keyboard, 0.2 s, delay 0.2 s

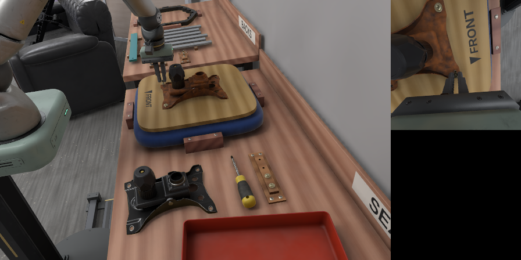R -183 509 1063, 0 100 0, -100 0 1, 9. Base. Camera 624, -7 58 81, 99 11 0

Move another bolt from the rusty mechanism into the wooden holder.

> d4 r44 s6 x9
